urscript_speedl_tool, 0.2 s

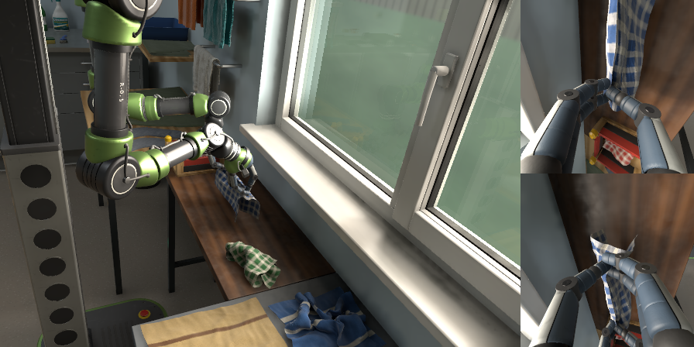R 23 678 1119, 28 95 12, -87 30 -38, 0, tips 0 -3 145, 12 1 145, -12 6 146. L -45 677 1268, 44 88 20, -80 48 -36, 0, tips 0 6 145, 12 -4 147, -12 -3 146. Base. Camera 822, 5 48 88, 99 -10 0

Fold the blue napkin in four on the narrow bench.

speedl(in_tool([-0.129, -0.027, -0.008, 0.05, 0.00, 0.00]), a=5) # right
rq_move(255) # right
set_thumb([0.000, 0.000, 0.000]) # right
set_index([0.000, 0.000, 0.000]) # right
set_middle([0.000, 0.000, 0.000]) # right
speedl(in_tool([-0.128, -0.033, -0.002, 0.06, 0.00, 0.01]), a=5) # left
rq_move(255) # left
set_thumb([0.000, 0.000, 0.000]) # left
set_index([0.000, 0.000, 0.000]) # left
set_middle([0.000, 0.000, 0.000]) # left
set_base([0.000, 0.000, 0.00])
